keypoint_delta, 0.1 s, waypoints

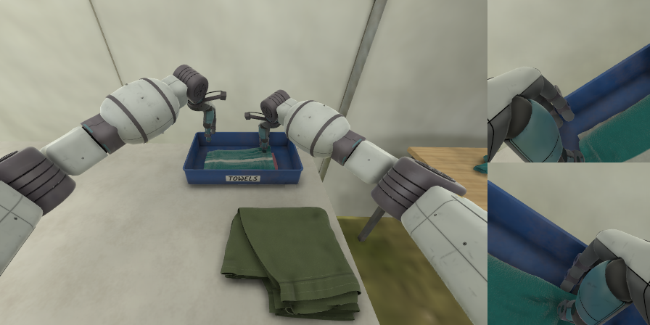R 92 509 740, 0 99 -12, 1 12 99, 13, tips 21 41 153, 29 75 155, 6 75 155. L -140 422 712, 0 100 -10, 0 -10 -100, 48, tips 21 -24 153, 30 -92 155, 6 -92 155. Base. Head 0 39. Camera 556, 0 63 78, 100 0 0

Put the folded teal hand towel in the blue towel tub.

R500500497500500499500499508t500497500i500502500m500502500 L500499499501500496501500505t500500500i500501500m500500500 B500500500 E504501
